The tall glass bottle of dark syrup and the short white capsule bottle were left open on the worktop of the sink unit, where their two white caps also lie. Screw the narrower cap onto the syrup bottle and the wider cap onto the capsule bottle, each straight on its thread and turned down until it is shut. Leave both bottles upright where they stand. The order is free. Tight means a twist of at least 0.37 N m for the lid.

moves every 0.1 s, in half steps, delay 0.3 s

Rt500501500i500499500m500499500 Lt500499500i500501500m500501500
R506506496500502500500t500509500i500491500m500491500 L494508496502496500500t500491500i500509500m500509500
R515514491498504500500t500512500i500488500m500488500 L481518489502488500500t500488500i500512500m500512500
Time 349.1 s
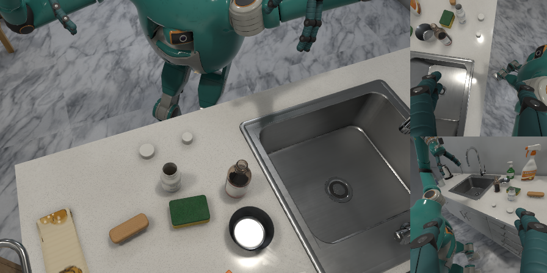C558 R433627425583544465453520414126t500425646i512574647m488574647e359670463 L553626409467593481453502588126t500575645i512426647m488426647e611626455

R533530479496506502500t500511500i500489500m500489500 L462536477506476500500t500489500i500511500m500511500
R554546466494512502500t500508499i500490499m500490499 L439558467508462501500t500492500i500511500m500511500
R567558457492516503500t500506500i500489500m500489500 L427572458510454503500t500493500i500511500m500511500
R573564454490516503500t500506500i500491500m500491500 L420576454510450503500t500494500i500511500m500511500
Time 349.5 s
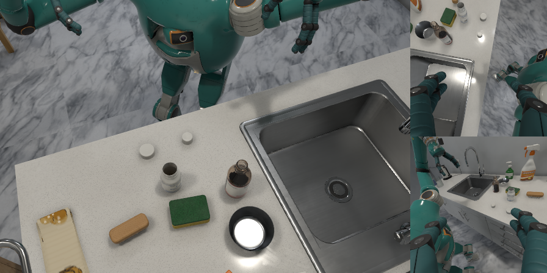C558 R436631422581545462451518415108t500436646i512562647m488562647e360672462 L549630407470593480444500583109t500564646i512438647m488438647e611624454

R567560459490514501500t500506500i500495500m500495500e524532478 L427570460508452503500t500494500i500511500m500511500
R556550466492512501500t500505500i500501500m500501500e524530478 L437560467506460504500t500494500i500510500m500510500
R550542470492512501500t500503501i500495500m500495500 L446550470504466504500t500493500i500504500m500504500e480500425
R544538473494510500500t500502500i500499500m500499500 L452544474504470504500t500492500i500503500m500503500e480514417
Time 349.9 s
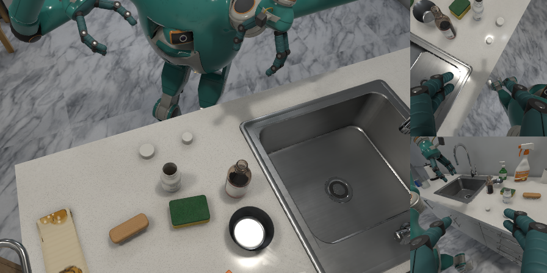C558 R451644413576543451441512420090t500444646i512551647m488551647e364678458 L533646397476594477419494558088t500556646i512450647m488450647e607618445

R534532477496508500500t500500499 L460536477504474504500t500499500e477508440
R529528482496508500500t500510500i500493500m500493500 L466530481502476502500t500495500i500508499m500508499e475478482
R529524484494506500500t500501500i500501500m500501500 L469526482502478502500t500497500i500501500m500501500e469450510
R527524484496506500500i500501500m500501500 L471528484504478502500t500496499
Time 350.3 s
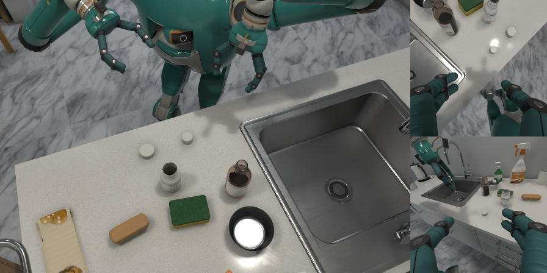C558 R461652406571542444435509424085t500447646i512550647m488550647e369683454 L522656391480595476408490537076t500549646i512456647m488456647e602619430

R529526482496506500500 L468532480504476504500t500498499
R542538473494510498500 L456542471506464504500
R556548466492512499500 L443554466510450505500t500499500
R556550466492512499500 L439558465514442505500
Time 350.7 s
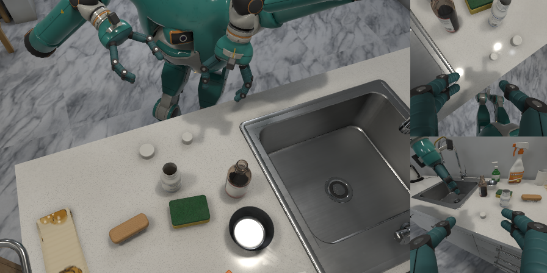C558 R467658402568540439432506427083t500449646i512549647m488549647e373686451 L515663387484596475403489519070t500545645i512457647m488457647e593607432

R554548466492512499500 L443554464518438503500e405480443
R552546468492512499500 L449548468522434502500e435524413
R542536475494508500500 L460540471526428500500e455548407
R529524484494506500500 L466532477528428498500e463558415
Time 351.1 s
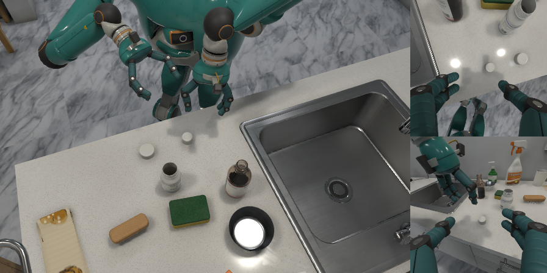C558 R479668394563535431426502433084t500449646i512549647m488549647e385695447 L502674380492598480403487477070t500544645i512457647m488457647e570595426

R513514491 L475522484522442496500e475554436
L485514489514462497500e487540459
L494506496506482498500e496522478
L498502498502494500500
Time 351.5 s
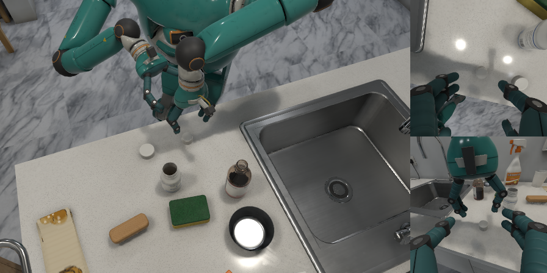C558 R485674390560532426422500437084t500449646i512549647m488549647e392700446 L495682375499600497427497432070t500544645i512457647m488457647e561606408

hold
hold
hold
L500506502t500497500i500503500m500503500
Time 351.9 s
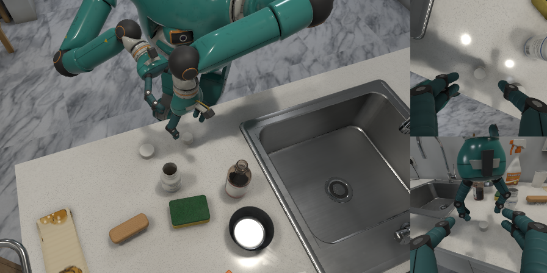C558 R485674390560532426422500437084t500449646i512549647m488549647e392700446 L494683374500600500433500425070t500544645i512457647m488457647e560609405

L500516502t500495500i500505500m500505500
L500532500t500495500
L500544498t500495500i500505500m500505500e499518486
L500550498t500495500i500505500m500505500e501526482
L500548500t500495500i500505500m500505500e499522484
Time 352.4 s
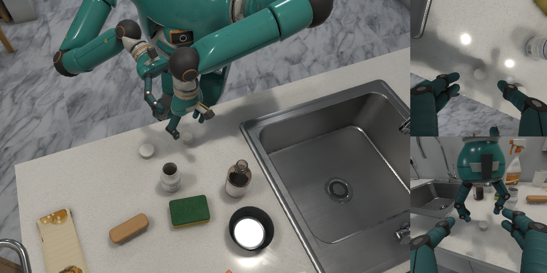C558 R485674390560532426422500437084t500449646i512549647m488549647e391700446 L494685374500600500433500426064t500541645i512460647m488460647e560609404

L500536500t500495500i500505500m500505500e499516488
L498522500t500495500i500505500m500505500e500510494
Lt500495500i500506500m500506500
L500502500t500495500i500506500m500506500
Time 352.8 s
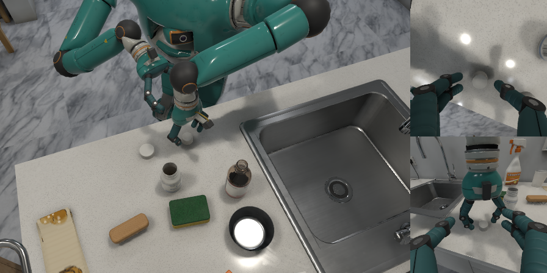C558 R485674390560532426422500437084t500449646i512549647m488549647e391700446 L494696374500600500433500426053t500535645i512465647m488465647e560614401

Lt500495500i500505500m500506500
Lt500495500i500506500m500506500
Lt500495500i500506500m500506500
Lt500495500i500506500m500506500
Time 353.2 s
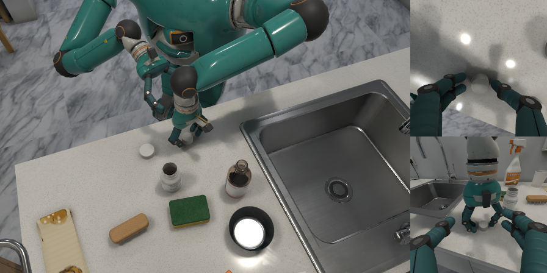C558 R485674390560532426422500437084t500449646i512549647m488549647e392700445 L494698374500600500433500426040t500529645i512472647m488472647e559615400

Lt500495500i500506500m500506500
Lt500495500i500506500m500506500
Lt500499499i500501499m500502499
Lt500490496i500507497m500507497
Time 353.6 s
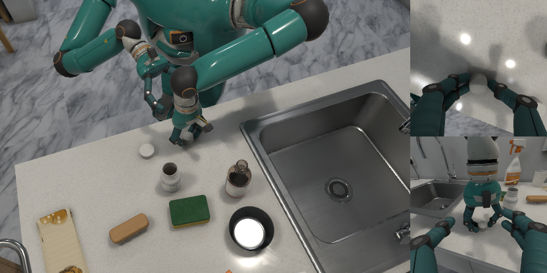C558 R485674390560532426422500437084t500449646i512549647m488549647e392700445 L494698374500600500433500426028t500523645i512478647m488478647e559615400

Lt500481493i500514495m500514495
L502498498t500476490i500518493m500518493
L504486496500490500500e510504499
R502500498 L507466489498476500500t500484493i500514495m500514495e516504501
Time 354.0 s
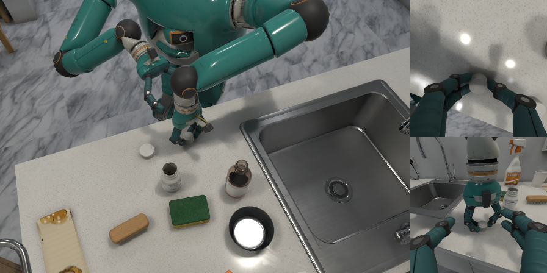C558 R485674390560532426422500437084t500449646i512549647m488549647e392700445 L494698374500600500433500426024t500521645i512480646m488481646e559615400

R509502487 L518438479498454498500t500485495i500513496m500513496e521492510
R520506474500500498500 L528416470498432498500e519482519
R538510453498500498500 L533412459496414498500t500484494i500514496e516476523
R555516432496500498500 L540422453494404498500t500481492i500516494m500515494e512478521
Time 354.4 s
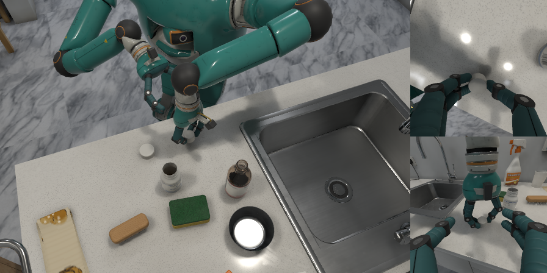C558 R486674389560532426422500437084t500449646i512549647m488549647e392700445 L496690371500600499449500414023t500521645i512480646m488481646e563615401

R566518419496500496500 L544434448492400501500t500479491i500517494m500517494e507482517
R568518417496500496500 L544446446492398501500t500478490i500518493m500518493e503486514
R568518417496500496500 L546454446492398501500e499488508
R564518419496500496500 L546462446492398503500e498492504
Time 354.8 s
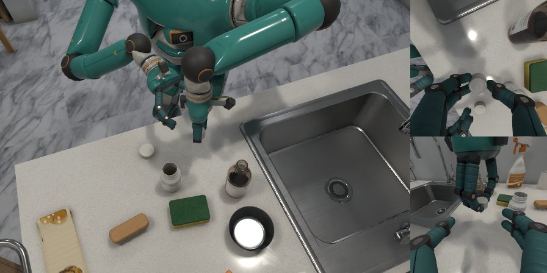C558 R497677375560530426422500437084t500449646i512549647m488549647e402701440 L505672362502600496516496401023t500521645i512480646m488481646e566610406

R562518423496500498500 L546468444490398503500e502502498
R561516427496500498500 L546472444490400505500e498504496
R555514432 L548474444488400507500e494498498
R549514436498500498500 L548476446488400507500e494504494
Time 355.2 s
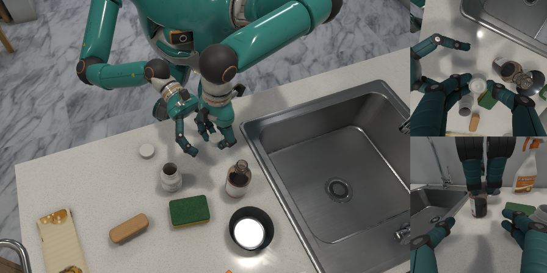C558 R512681357561527425422500437084t500449646i512549647m488549647e417697435 L515663350504600492581492441023t500520645i512480646m488481646e566609407

R544508444 L546478446488404507500e493508490
R539508455 L542484451490412507500e487506491
R528504468 L531486463490434505500e488500495
R515504481 L518492477494458502500
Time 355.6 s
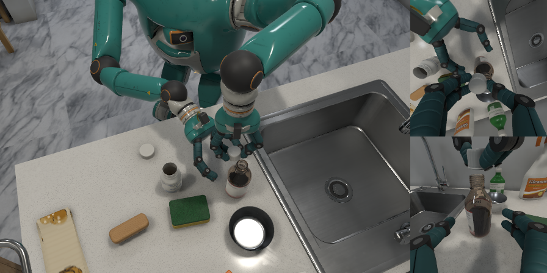C558 R523684343561525425423500437084t500449646i512549647m488549647e429691431 L526658338506599488599496513023t500520645i512480646m488481646e565610406

R505500492 L507496489496480502500
R502500496
L502500500
hold
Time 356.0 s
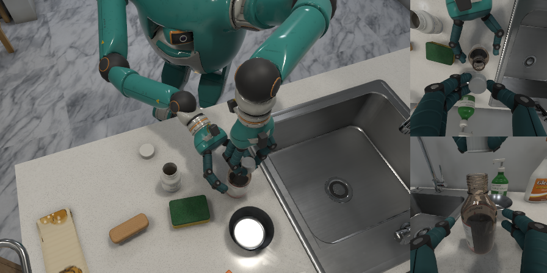C558 R527685339561525425423500437084t500449646i512549647m488549647e435688429 L531656332507599486588500547023t500520645i512480646m488481646e562610405

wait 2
R500498498t500506500i500496500m500496500
hold
Ri500496500m500496500
Ri500495500m500495500
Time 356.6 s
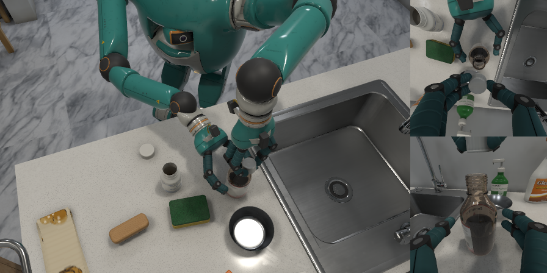C558 R527684338561524425422500437082t500449646i512549647m488549647e435688429 L531656332507599486588500547023t500520645i512480646m488481646e563610405

hold
Rt500496500i500495500m500495500
Ri500495500m500495500
Ri500495500m500495500
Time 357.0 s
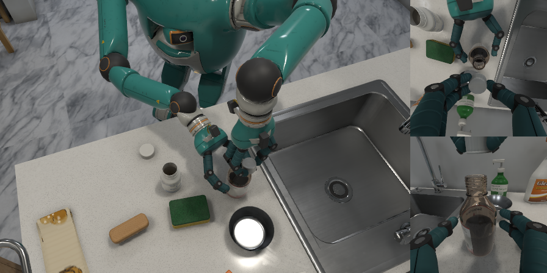C558 R527684338561524425422500437072t500454646i512543647m488543647e435687429 L531656332507599486588500547023t500520645i512480646m488481646e563610405

Ri500495500m500495500
Ri500495500m500495500
Ri500495500m500495500
Ri500495500m500495500
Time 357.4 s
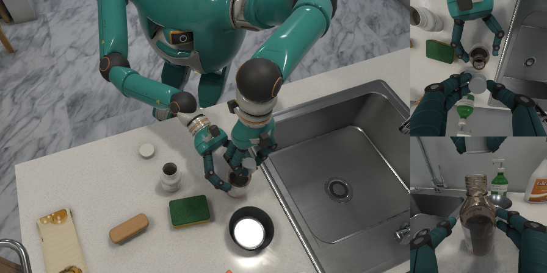C558 R527684338561524425422500437070t500451646i512538647m488538647e435687429 L531656332507599486588500547023t500520645i512480646m488481646e563610405

Rt500501500i500499500m500499500
Rt500508500i500496499m500496499
Rt500517499i500490498m500490498
Rt500524496i500483496m500483496
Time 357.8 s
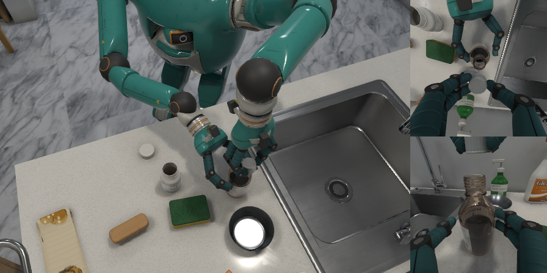C558 R527684338561524425422500437067t500451646i512534647m488534647e435687429 L531656332507599486588500547023t500520645i512480646m488481646e563610405

Rt500521496i500484496m500484496
Rt500525494i500479495m500479495
hold
hold
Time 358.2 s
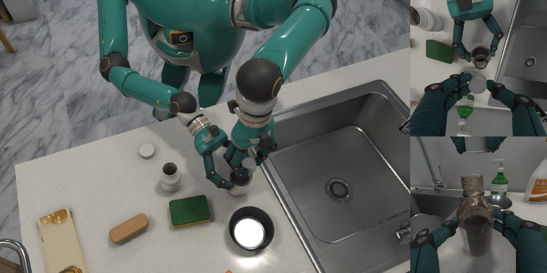C558 R527684338561524425422500437053t500460645i512530646m488530646e435687429 L531656332507599486588500547023t500520645i512480646m488481646e563610405

hold
L497500508
L493502517
L492508525
L492512529
L494514525
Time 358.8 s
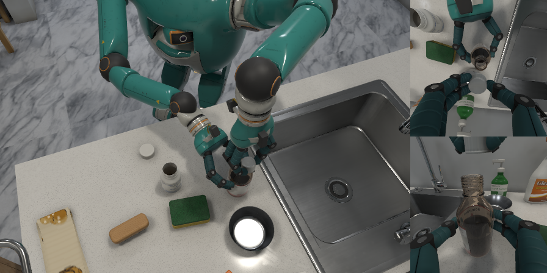C558 R527684338561524425422500437052t500460645i512529646m488530646e435687429 L530656334507599486588500547023t500520645i512480646m488481646e564610406

L493516517
L497516508
L500512502
L500510500
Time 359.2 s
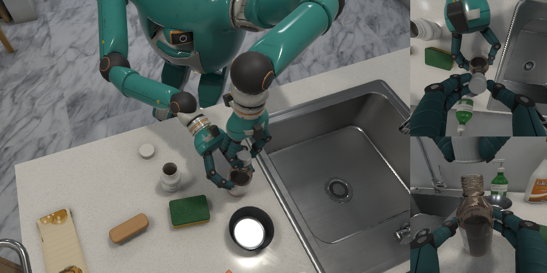C558 R527684338561524425422500437052t500460645i512529646m488530646e435687429 L528659339507599486588500547023t500520645i512480646m488481646e568609407

L500510498
L502506496
L504502494502500500500
L504502494506500504500
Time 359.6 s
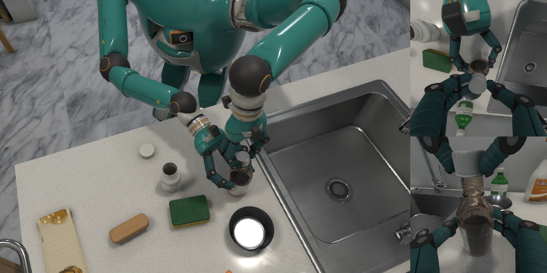C558 R527684338561524425422500437052t500460645i512529646m488530646e435687429 L528662339507599486588500547023t500520645i512480646m488481646e568610407

L504504496512500505500
L502504496515500507500
L500504498513500509500
L500504498511500507500
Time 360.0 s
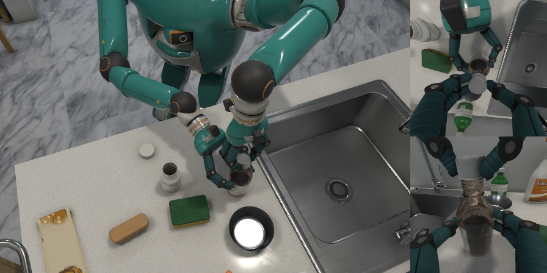C558 R527684338561524425422500437052t500460645i512529646m488530646e435687429 L529663338505599491588500547023t500520645i512480646m488481646e567611406

L500504500508500503500
hold
hold
Lt500481492i500517494m500516494
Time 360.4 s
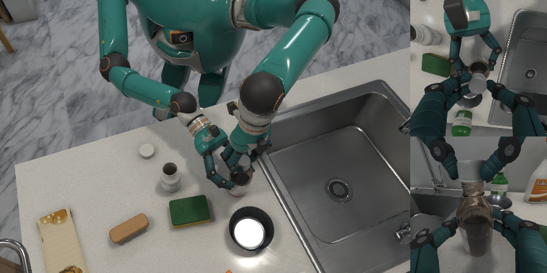C558 R527684338561525425422500437052t500460645i512529646m488530646e435687429 L529664338500600499588500547023t500520645i512480646m488481646e564612404

Lt500485495i500513496m500512496
hold
L502506500
L502512500
L500512500
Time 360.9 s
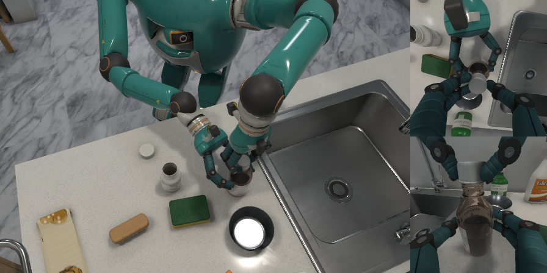C558 R527684338561524425422500437052t500460645i512529646m488530646e435687429 L529664338500600500588500547023t500521645i512480646m488481646e564612404

L500510500500504500500
L500506500500526500500
L500504500502552500500t500482493i500515495m500514495
L498504498502580500500t500480492i500517494m500515495e505514492
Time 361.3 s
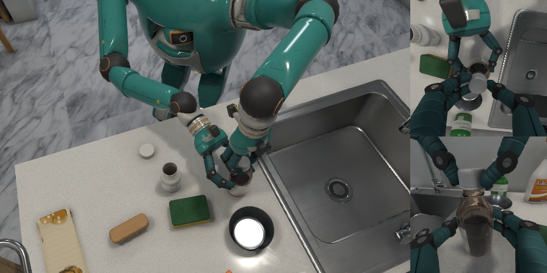C558 R527684338561524425422500437052t500460645i512529646m488530646e435687429 L529666338500600500588500547023t500521645i512480646m488481646e565613403

L498506498500604500500t500478490i500518493m500517494
L500506498500614500500
L498504500500616500500
L498504498500616500500
